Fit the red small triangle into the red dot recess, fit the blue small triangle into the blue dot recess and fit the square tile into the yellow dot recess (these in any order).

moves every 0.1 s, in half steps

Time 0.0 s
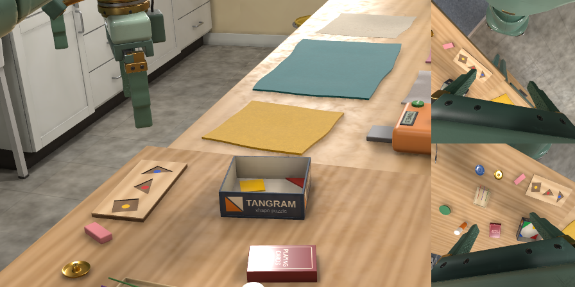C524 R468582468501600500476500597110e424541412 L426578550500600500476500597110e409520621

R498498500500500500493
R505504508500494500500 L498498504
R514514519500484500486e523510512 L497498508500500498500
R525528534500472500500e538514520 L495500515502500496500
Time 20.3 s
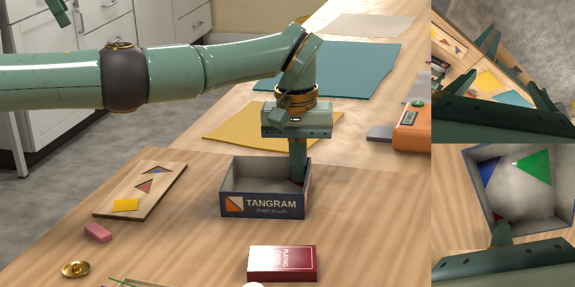C524 R524636518500600501402500520000e462575480 L421578588533594508476500597110e381527652

hold
R500502500
hold
hold
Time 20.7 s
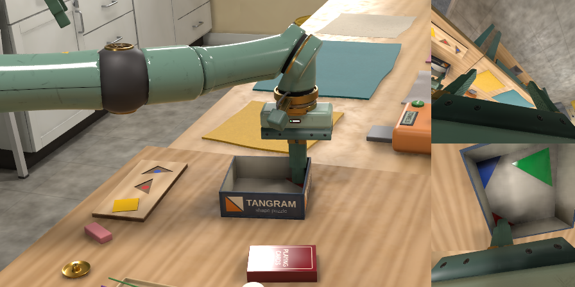C524 R524636518500600501402500520000e462575480 L421578588534594508476500597110e381527652

R496506498
R493508495
R489510493
R487512491
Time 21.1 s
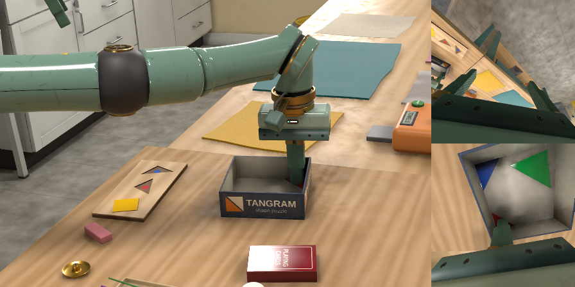C524 R523636517501600501402501520000e462575477 L421578588534594508476500597110e381527652

R485512487e504496476
R485514487
R485514485
R483514486
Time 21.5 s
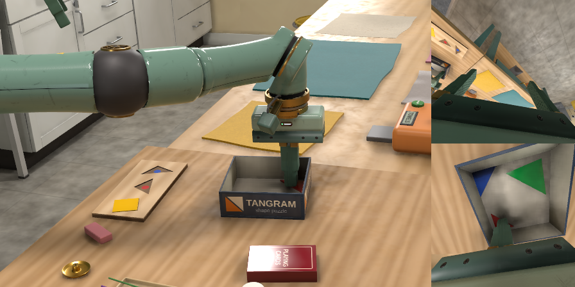C524 R520636515501600501402501520000e463573472 L421578588534594508476500597110e381527652

R483514486
R480514484
R480514484
R483514486
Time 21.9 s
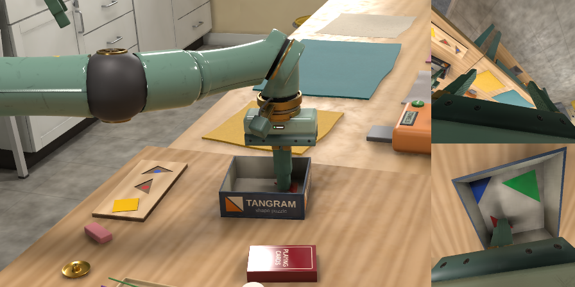C524 R517636513501600501402501520000e462573466 L421578588534594508476500597110e381527652

R483514486
R481514486
R485514489
R491514491
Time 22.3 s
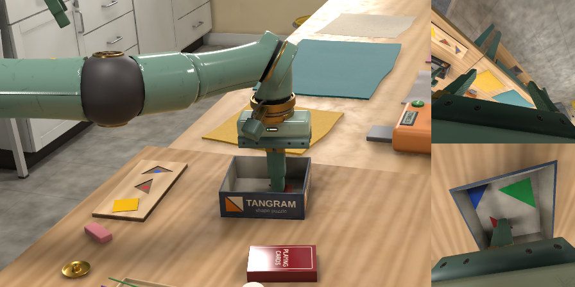C524 R515636511501600502402501520000e462572461 L421578588534594508476500597110e381527652

hold
hold
hold
R496498496496498502500
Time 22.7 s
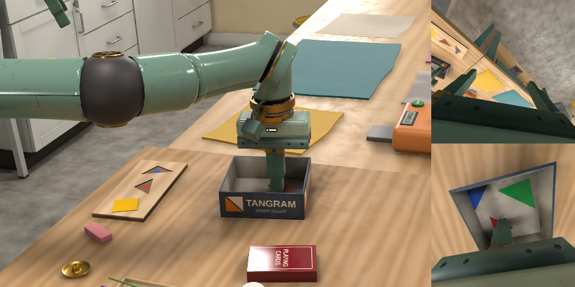C524 R514636511501600501402501520000e462572461 L421578588534594508476500597110e381527652

R496486496496494502510
R502482500494480503509
R506488501488464501508
R508496503484452500500
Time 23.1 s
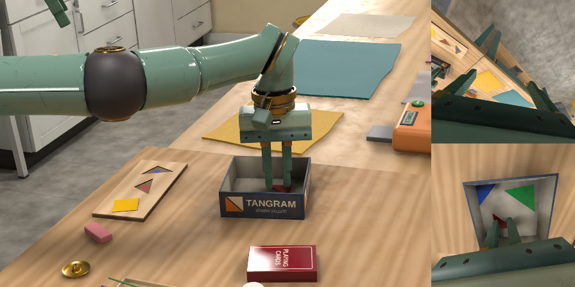C524 R515634511500600495400500501017e462571464 L421578588534594508476500597110e381527652

R510500501482444500510
R510498501482442498500
R510498503481442494507
R508498503485448493500
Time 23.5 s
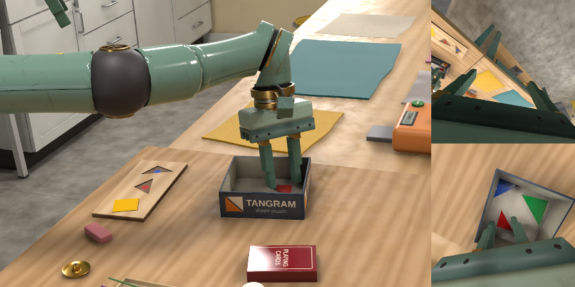C524 R517634511508598483409500459034e462572469 L421578588534594508476500597110e381527652

R506500501487458493500
R506504499491472495500e500496500
R504506500496484496500
R500504502498492498500
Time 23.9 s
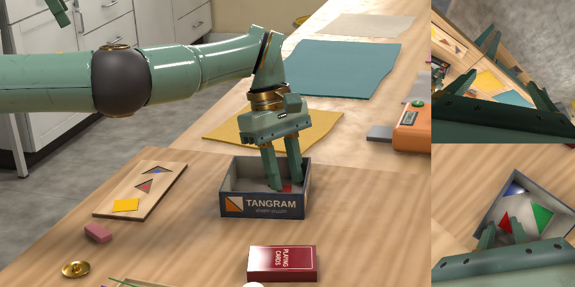C524 R519635511515597479419500442034e462572469 L421578588534594508476500597110e381527652

R498502500500498500503
R498500500500500500500
hold
R500498500
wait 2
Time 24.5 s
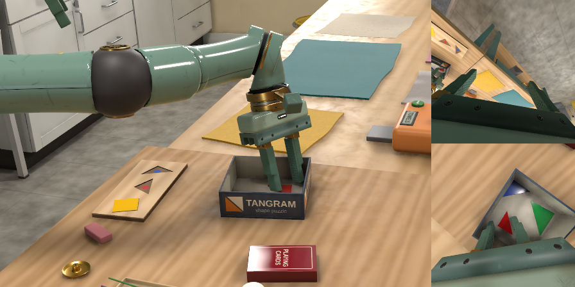C524 R519635511515597479419500442037e462572469 L421578588534594508476500597110e381527652

hold
R500502500500498500500
R502504498
R500504498500498500500
R498504500
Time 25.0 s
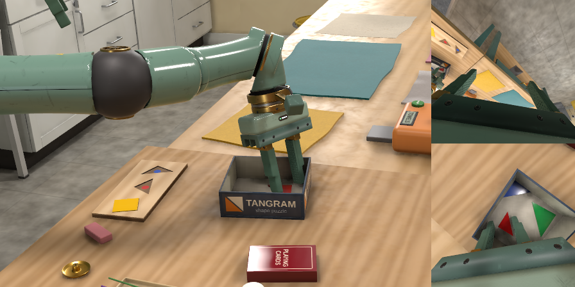C524 R519636511515597479420500441037e462573469 L421578588533594508476500597110e381527652

R498504500
hold
hold
R500498498500500500488
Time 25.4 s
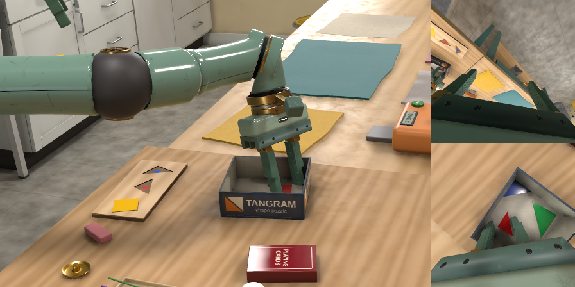C524 R519636511515597479420500440037e462573469 L421578588534594508476500597110e381527652

hold
hold
hold
R498490500500500498497
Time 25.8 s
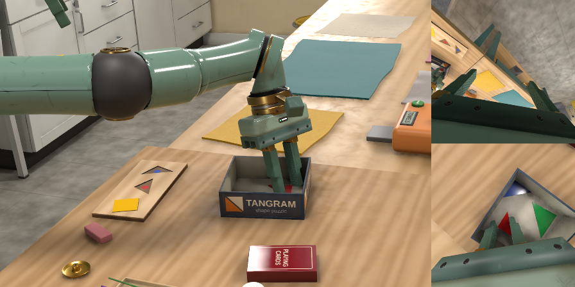C524 R519636511515597479420500440027e462573469 L421578588533594508476500597110e381527652

R498478500
R500464500500500500500
R500456500
R500450500
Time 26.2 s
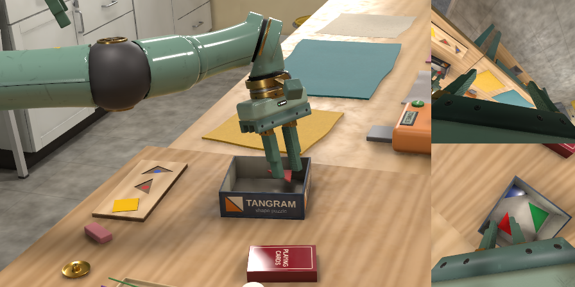C524 R519628511516597479420500440027e462570469 L421578588534594508476500597110e381527652

R500450500
R500460500
R498474500
R498486500
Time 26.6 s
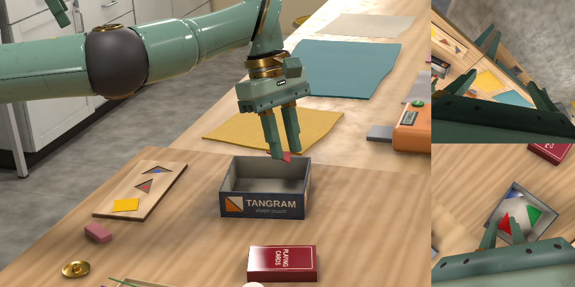C524 R519621511516597479420500440027e462565468 L421578588533594508476500597110e381527652

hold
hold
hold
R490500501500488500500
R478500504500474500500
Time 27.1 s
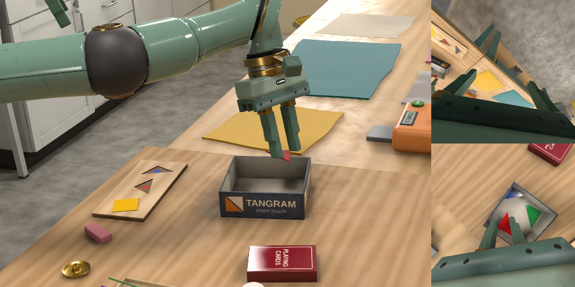C524 R518621511516597480422500437027e462565467 L421578588533594508476500597110e381527652

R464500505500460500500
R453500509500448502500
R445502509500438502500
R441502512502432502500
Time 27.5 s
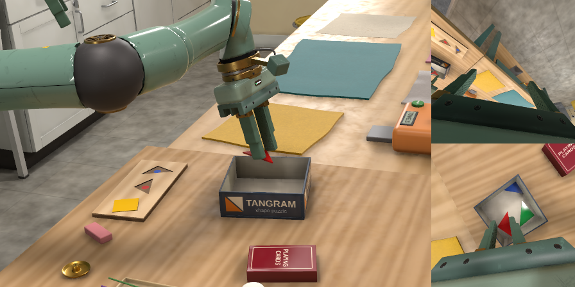C524 R509621513523596487450500413027e461567457 L421578588533594508476500597110e381527652

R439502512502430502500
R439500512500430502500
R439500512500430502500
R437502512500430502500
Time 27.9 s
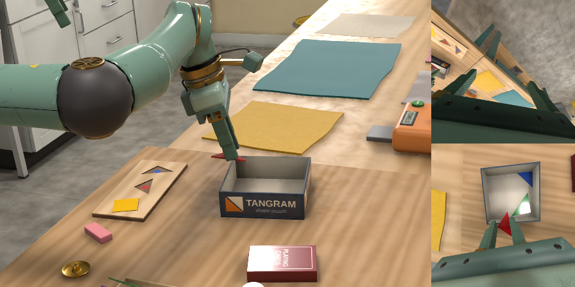C524 R496621516526597500501500400027e458571447 L421578588533594508476500597110e381527652

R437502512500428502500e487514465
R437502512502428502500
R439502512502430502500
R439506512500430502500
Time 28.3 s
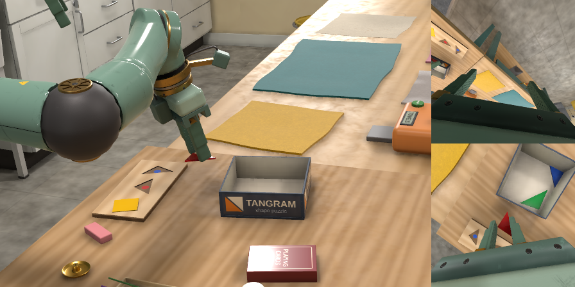C524 R482622518522596514552500415027e455574440 L421578588533594508476500597110e381527652

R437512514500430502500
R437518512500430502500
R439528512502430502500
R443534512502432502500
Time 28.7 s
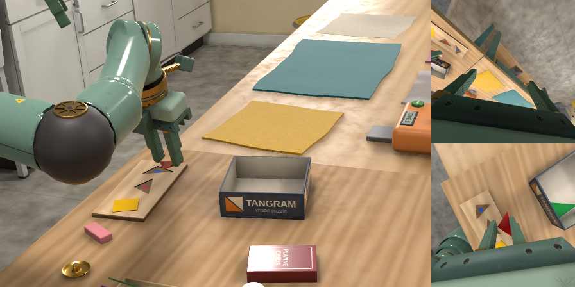C524 R469626521512597523588500453027e453580437 L421578588534594508476500597110e381527652

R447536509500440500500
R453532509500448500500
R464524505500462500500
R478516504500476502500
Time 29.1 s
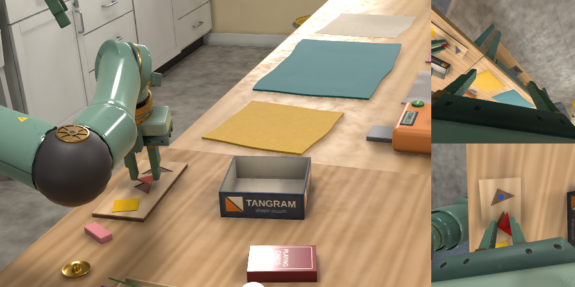C524 R459633523503597526600500490027e452587437 L421578588533594508476500597110e381527652

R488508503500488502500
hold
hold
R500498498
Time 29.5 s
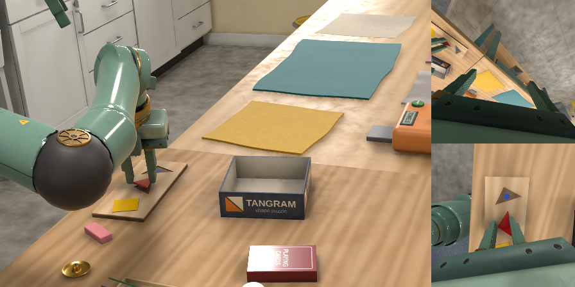C524 R458634523500597526600501496027e452588437 L421578588534594508476500597110e381527652

hold
hold
hold
R500500500504500500500
R500500500508500499500
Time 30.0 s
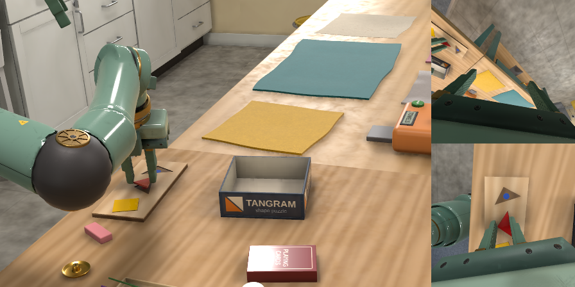C524 R458634523500596527600501495027e451588437 L421578588534594508476500597110e381527652

R500500498512500499500
R500500500514500499500
R500500500512500499500
R500500500508500499500
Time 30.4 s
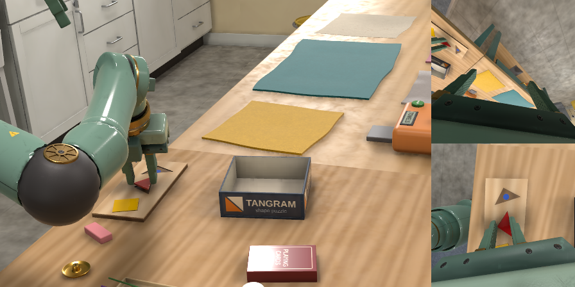C524 R458634523501594535600501496027e448590432 L421578587533594508476500597110e381527652

hold
R500498498502500500500
hold
hold
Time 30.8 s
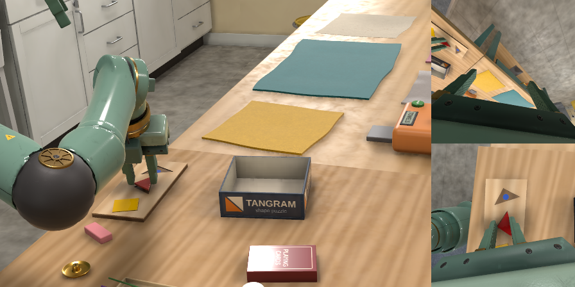C524 R458634523501593537600500496027e447591431 L421578588534594508476500597110e381527652

hold
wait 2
R498504502
R496506502
R498504502
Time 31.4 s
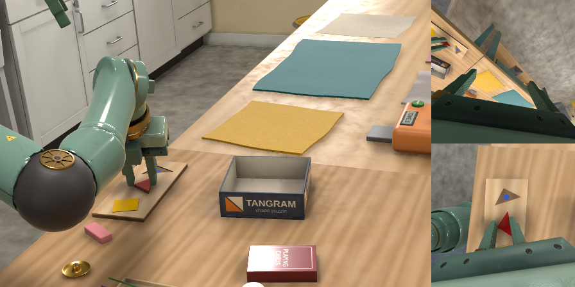C524 R458635523501593537600500496027e447591432 L421578588533594508476500597110e381527652

hold
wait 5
R498500498
hold
hold
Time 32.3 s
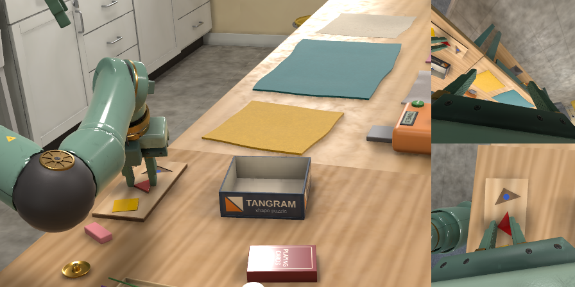C524 R458635523501593537600500496027e447591431 L421578588534594508476500597110e381527652

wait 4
R500500500500500500506
hold
hold
hold
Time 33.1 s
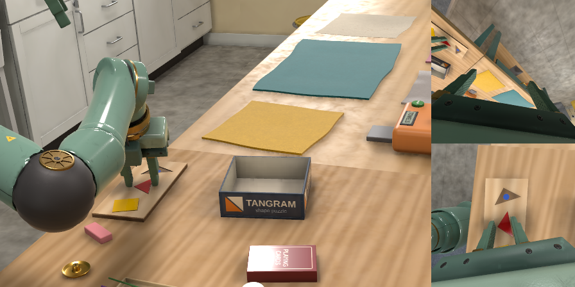C524 R458635523501593537600501496033e447591432 L421578588534594508476500597110e381527652

R498492500500500500507
R498480500
R500472500500500500510
R500472500
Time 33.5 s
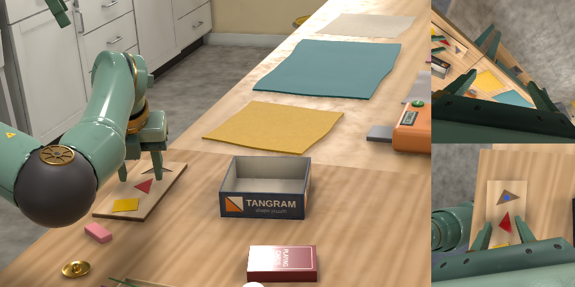C524 R458632523501593537600500496050e448589432 L421578588533594508476500597110e381527652

R498480500
R500490500
hold
hold
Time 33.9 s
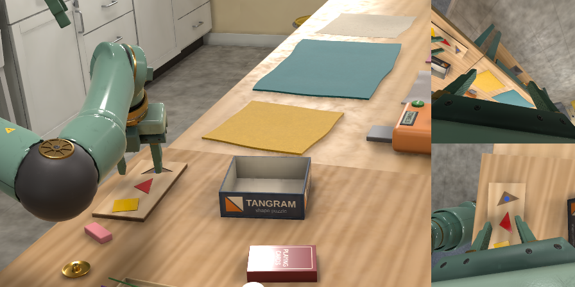C524 R458629523501593537600500496050e448588432 L421578588534594508476500597110e381527652

R511492493498510500500
R527484487496522500500
R544478480492534501500
R558474472488546501496
